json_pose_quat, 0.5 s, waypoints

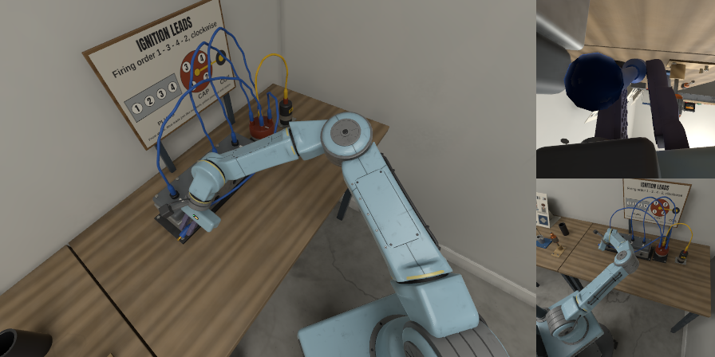R 505 426 99, -20 63 -75, -78 -56 -26, 15. Base. Camera 123 258 711, 60 -13 -79, -29 -95 -6
{"arm": {"position": [0.505, 0.426, 0.099], "rotation": [0.260, -0.853, 0.388, 0.236], "gripper": 0.015}, "base": [0.000, 0.000, 0.000]}

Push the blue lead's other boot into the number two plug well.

{"arm": {"position": [0.533, 0.388, 0.146], "rotation": [0.227, -0.956, 0.179, 0.057], "gripper": 0.000}}
